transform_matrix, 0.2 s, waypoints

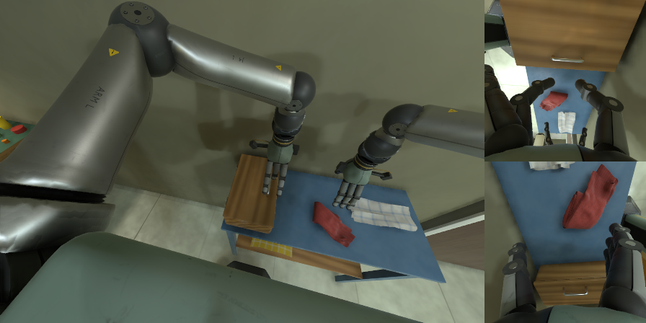R 510 -274 186, 0 0 -100, -100 1 0, 126, tips 0 -76 145, 23 75 147, 0 74 147, -23 74 147. L 489 -19 248, 0 0 -100, 100 0 0, 32, tips 0 25 145, 23 -103 129, 0 -25 146, -23 -102 129. Base. Camera 129 16 728, 60 14 -79, 23 -97 0
right matrix: -0.013 -1.000 0.003 0.510 -1.000 0.013 -0.001 -0.274 0.001 -0.003 -1.000 0.186; gripper: 0.126; thumb: 0.000 -0.076 0.145; index: 0.023 0.075 0.147; middle: 0.000 0.074 0.147; ring: -0.023 0.074 0.147
left matrix: -0.001 1.000 -0.003 0.489 1.000 0.001 -0.003 -0.019 -0.003 -0.003 -1.000 0.248; gripper: 0.032; thumb: 0.000 0.025 0.145; index: 0.023 -0.103 0.129; middle: 0.000 -0.025 0.146; ring: -0.023 -0.102 0.129
base: 0.000 0.000 0.000

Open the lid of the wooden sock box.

right matrix: -0.135 -0.991 0.002 0.512 -0.991 0.135 -0.001 -0.296 0.000 -0.002 -1.000 0.180; thumb: 0.000 -0.072 0.145; index: 0.023 0.071 0.147; middle: 0.000 0.071 0.147; ring: -0.023 0.071 0.147
left matrix: -0.132 0.991 0.007 0.489 0.991 0.132 -0.008 -0.018 -0.009 0.006 -1.000 0.243; thumb: 0.000 0.026 0.145; index: 0.023 -0.102 0.129; ring: -0.023 -0.103 0.130
